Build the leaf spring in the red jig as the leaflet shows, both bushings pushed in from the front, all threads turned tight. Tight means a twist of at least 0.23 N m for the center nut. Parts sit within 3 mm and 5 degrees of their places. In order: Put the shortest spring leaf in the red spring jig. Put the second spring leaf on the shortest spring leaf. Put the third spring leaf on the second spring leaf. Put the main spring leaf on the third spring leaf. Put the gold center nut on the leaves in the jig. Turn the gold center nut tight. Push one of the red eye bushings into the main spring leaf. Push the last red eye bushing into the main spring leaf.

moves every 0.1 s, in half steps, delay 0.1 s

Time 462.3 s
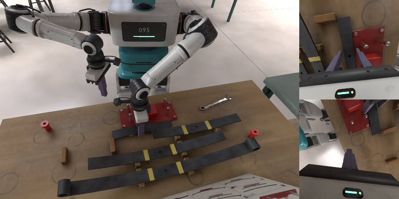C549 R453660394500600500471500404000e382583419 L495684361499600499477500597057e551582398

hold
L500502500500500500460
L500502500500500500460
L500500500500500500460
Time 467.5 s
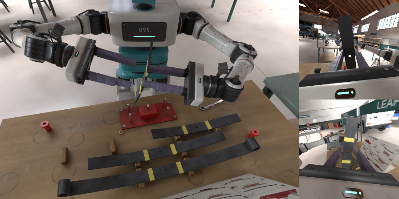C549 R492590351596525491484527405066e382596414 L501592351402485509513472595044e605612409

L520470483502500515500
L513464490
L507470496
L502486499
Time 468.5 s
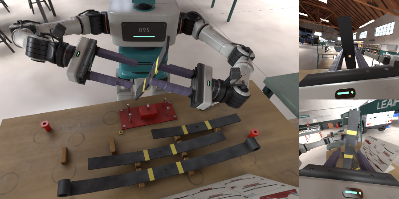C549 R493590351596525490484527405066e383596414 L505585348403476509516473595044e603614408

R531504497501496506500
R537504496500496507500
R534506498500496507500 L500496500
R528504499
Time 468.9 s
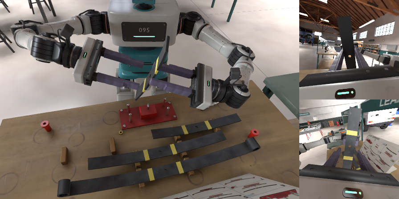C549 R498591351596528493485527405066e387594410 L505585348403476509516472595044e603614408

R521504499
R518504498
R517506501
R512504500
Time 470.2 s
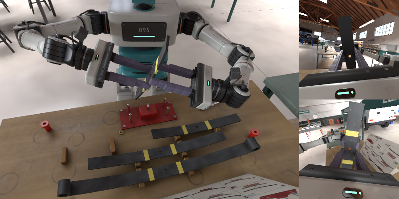C549 R505593350595530494485527405044e391593407 L505585348403476510516472595044e603614408

R499500503500500500490
R499500503500500500490
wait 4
L502498499501498502518
hold
R501498502
hold
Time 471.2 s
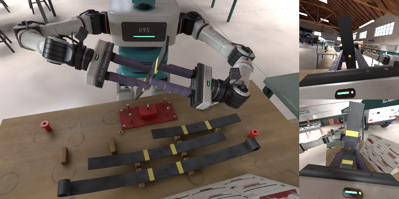C549 R505593350595530494485528405044e391593407 L505585348403476510516472595044e603614408

hold
L498504501500500500500
L507506500
R498494501499500498500 L525510499
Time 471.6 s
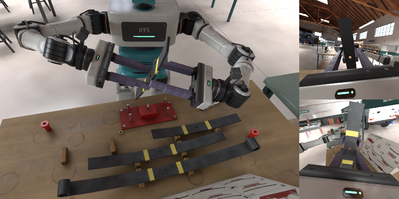C549 R505593350595531494485527405044e391593407 L505585348404475509516472595062e603614408

L543512497
R500496500 L553512495
L552512496
L543512497
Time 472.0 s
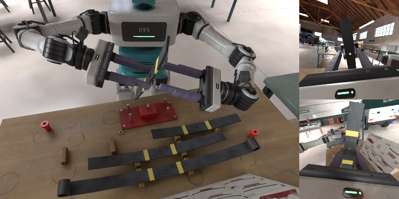C549 R505593350595531494485527405044e391593407 L514587347404475509516472595062e605615410

L528508499
hold
hold
hold
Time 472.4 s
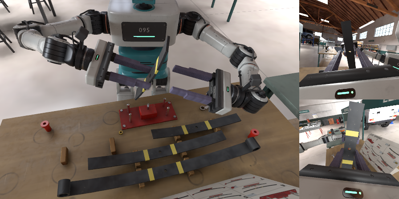C549 R505593350595531494485527405044e391593407 L520589346404475509516472595062e607616411

hold
B500500501
B500500508
B500500520
L503498501 B500500535
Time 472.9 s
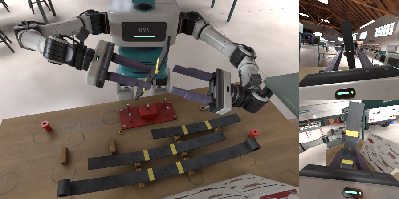C549 R506593350595530494486527405044e392593406 L521589346403475508515472595062e607616412

R504496502 L506498501 B500500548
R504496502 B500500558
L504500502 B500500565
R501498502 B500500570
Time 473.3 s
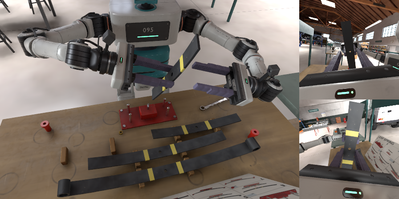C549 R525593353595530508499527404044e403593392 L540589351403475495502472596062e616616428

B500500571
B500500569
B500500564
B500500557
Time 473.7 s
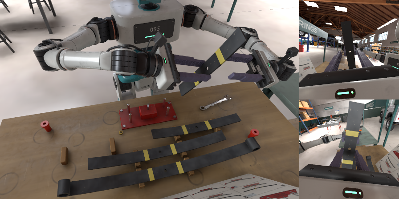C549 R552593362591531528520527406044e425593374 L568589363407475474481472594062e625616455

B500500546
R497496499 L497500499 B500500533
B500500519
R496496498
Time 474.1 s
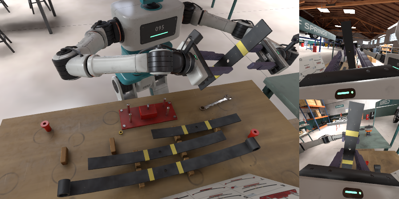C549 R569593371586531541534527410044e442593364 L584589375412475461468472590062e627616474

R496496498 L494498499
hold
hold
hold
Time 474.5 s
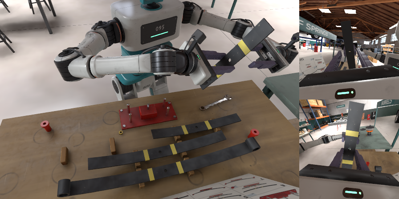C549 R570593371586530542534527410044e443593364 L585589375412475460467472590062e627616475

R483516503495500508500
R465536508492500517500
R449550513488498522500
R439560515485498528500
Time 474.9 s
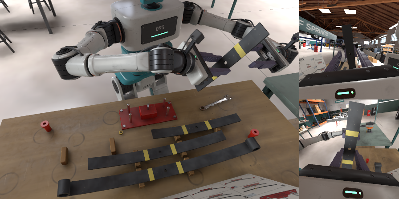C549 R566597372583538541532526409044e440591364 L585589376412475460467472590062e627616475

R434564515484498531500
R431564515484498531500
R430566513482498532500
R432566512482498532500e473480514
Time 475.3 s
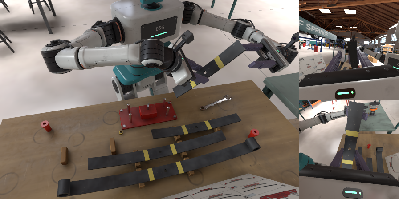C549 R552612375571561535528522406044e433587367 L585589376412475460467472590062e627616475

R433564514484498531500e478480514
R431562515484496531500
R427562512484498531500
R429562511483498529500
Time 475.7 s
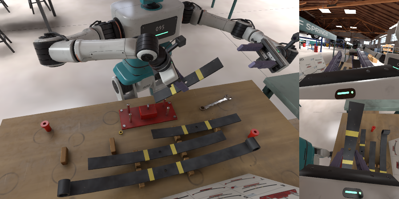C549 R537627378552581527524516404044e428583370 L585589376412475460467472590062e627616475

R430560513484498531500
R430560513484498531500
R432556512482498532500e503484505
R435552510482498532500e509480504
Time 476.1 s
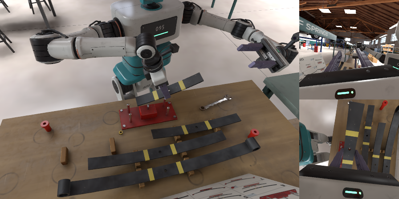C549 R521642381530594515522509403044e426582371 L585589376412475460467472590062e627616475

R448542507484498531500e523478500
R457534506486498530500
R458538505488498522500
R458546508493498511500
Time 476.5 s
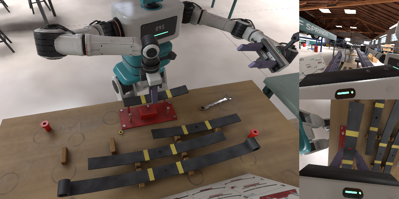C549 R509652383506600503522502402044e431577371 L585589376412475460467472590062e627616475

R468544508499500506500
R481536507501500502500
R492520503
R497506502
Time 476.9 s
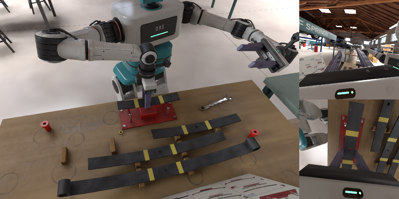C549 R502663384500600500523500403044e430580370 L585589376412475460467472590062e627616475

R498500501
hold
hold
hold
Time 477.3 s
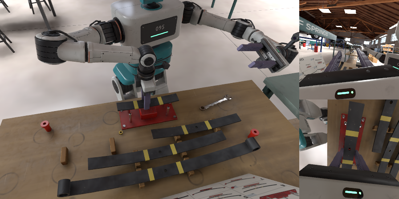C549 R502664384500600500523500403044e429581370 L585589376412475460467472590062e627616475

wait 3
R501492502
hold
hold
R500496500
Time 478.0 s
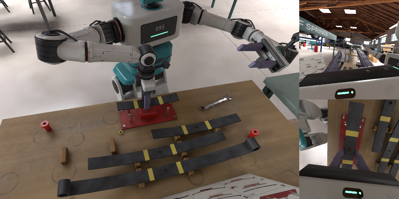C549 R502664384500600500523500403044e429581370 L585589376412475460467472590062e627616475

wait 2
R501500502
R501506502
R501508502
R500506500
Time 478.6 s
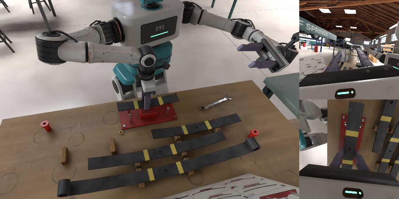C549 R502665384500600500523500403044e430581370 L585589376412475460467472590062e627616475

R500506500
R500508500
R500508500
R501508502
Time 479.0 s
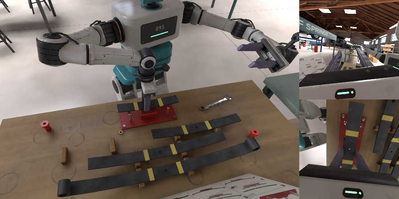C549 R502667384500600500523500403044e430582369 L585589376412475460467472590062e627616475

R501508502
R500506500e501496502
R500506500
R500506500
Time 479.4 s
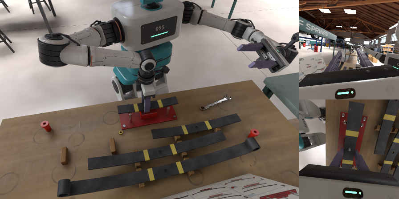C549 R502670384500600500523500403044e431583369 L585589376412475460467472590062e627616475

R498508501
R500508500
R501506502
R501506502
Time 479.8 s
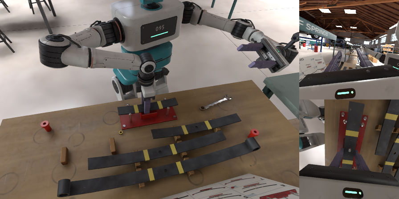C549 R502672384500600500523500403044e431584369 L585589376412475460467472590062e627616475

R500508500
R500506500
R500504500
R500502500
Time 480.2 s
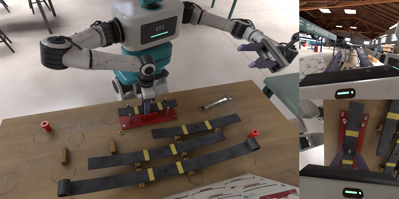C549 R502675384500600500523500403044e432585368 L585589376412475460467472590062e627616475

R500500500
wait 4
R500504500
hold
hold
R500500500
hold
hold
hold
R500500500500500500522
hold
